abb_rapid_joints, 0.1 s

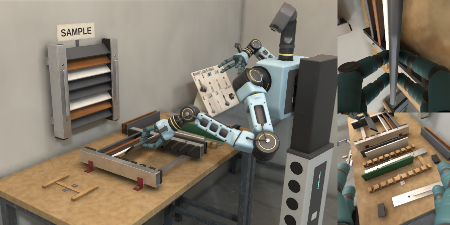R joints 44 47 -16 103 113 -87 56, 468 -150 322, 5 88 -48, 98 -13 -13, 112, tips 19 -66 131, 19 66 131, -19 66 131, -19 -66 131. L joints -44 16 56 137 32 -58 3, 308 572 131, 64 50 -58, -61 -13 -78, 4, tips 19 11 130, 19 -8 130, -19 -10 130, -19 10 131. Torso joints 698. Base. Camera -804 1476 694, 70 -65 -29, -68 -74 1
T_ROB_R: MoveAbsJ [44.5,47.2,-16.3,103.1,112.8,-87.2,55.6], vmax, fine, tool0;
T_ROB_R: g_MoveTo 111.7;
T_ROB_R: Set_thumb [18.6,-65.8,131.2];
T_ROB_R: Set_index [18.6,65.7,131.2];
T_ROB_R: Set_middle [-18.6,65.7,131.2];
T_ROB_R: Set_ring [-18.6,-65.7,131.2];
T_ROB_L: MoveAbsJ [-44.5,16.4,56.2,136.8,31.6,-58.2,2.8], vmax, fine, tool0;
T_ROB_L: g_MoveTo 3.6;
T_ROB_L: Set_thumb [18.6,11.4,130.2];
T_ROB_L: Set_index [18.6,-8.5,130.3];
T_ROB_L: Set_middle [-18.6,-9.6,130.4];
T_ROB_L: Set_ring [-18.6,10.3,130.5];
Set_torso [698.3];
Set_base [0.0,0.0,0.0];

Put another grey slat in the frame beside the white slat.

T_ROB_L: MoveAbsJ [-43.7,17.5,55.5,136.0,31.5,-59.6,3.4], vmax, fine, tool0;
T_ROB_L: g_MoveTo 0.0;
T_ROB_L: Set_thumb [18.6,-8.3,120.4];
T_ROB_L: Set_index [18.6,18.6,113.3];
T_ROB_L: Set_middle [-18.6,19.2,112.8];
T_ROB_L: Set_ring [-18.6,-18.5,112.6];
